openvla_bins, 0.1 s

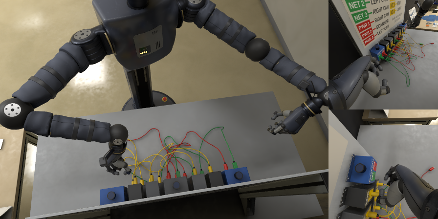R -170 269 861, 44 78 44, -84 19 51, 16, tips 17 25 106, 17 69 108, 7 44 74, -10 41 66, -21 40 59. L 437 56 865, -42 15 90, 49 -79 36, 16, tips 17 -25 106, 17 -69 107, 7 -44 74, -10 -40 66, -22 -40 59. Base. Camera 1108, 1 -41 -91

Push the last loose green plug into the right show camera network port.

122 120 131 130 127 141 43 128 128 128 128 128 128 128 128 128 128 128 128 128 128 128 128 128 128 128 128 128 42 128 128 128 128 128 128 128 128 128 128 128 128 128 128 128 128 128 128
